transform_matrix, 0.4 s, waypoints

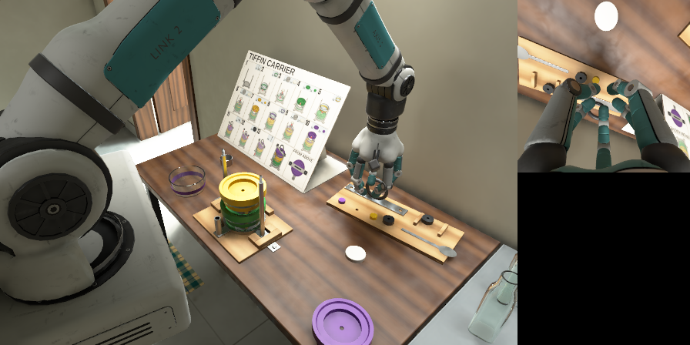R 651 128 866, 0 0 -100, 18 98 0, 29, tips 0 -23 147, 21 -7 147, 13 18 147, -13 18 147, -21 -7 147. Base. Camera 132 -368 1384, 35 74 -57, 89 -45 -3
matrix: -0.983 0.182 -0.004 0.651 0.182 0.983 -0.001 0.128 0.004 -0.002 -1.000 0.866; gripper: 0.029; thumb: 0.000 -0.023 0.147; index: 0.021 -0.007 0.147; middle: 0.013 0.018 0.147; ring: -0.013 0.018 0.147; little: -0.021 -0.007 0.147
base: 0.000 0.000 0.000

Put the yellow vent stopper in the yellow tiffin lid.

matrix: -0.988 0.157 0.003 0.667 0.157 0.988 0.000 0.120 -0.003 0.001 -1.000 0.848; gripper: 0.024; thumb: 0.000 -0.020 0.147; index: 0.019 -0.007 0.147; middle: 0.012 0.016 0.147; ring: -0.012 0.016 0.147; little: -0.019 -0.007 0.147
